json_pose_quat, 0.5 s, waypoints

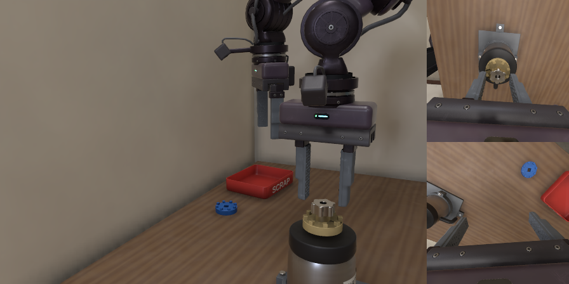R 401 -380 223, 0 0 -100, 0 -100 0, 110. L 380 -142 177, 0 0 -100, 82 -58 0, 42. Base. Camera 552 300 358, -6 -97 -23, -100 7 -3
{"right": {"position": [0.401, -0.380, 0.223], "rotation": [0.001, -1.000, 0.000, 0.001], "gripper": 0.110}, "left": {"position": [0.380, -0.142, 0.177], "rotation": [0.001, 0.888, 0.460, 0.001], "gripper": 0.042}, "base": [0.000, 0.000, 0.000]}

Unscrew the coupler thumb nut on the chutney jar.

{"left": {"position": [0.379, -0.143, 0.158], "rotation": [0.001, 0.887, 0.462, 0.001], "gripper": 0.002}}
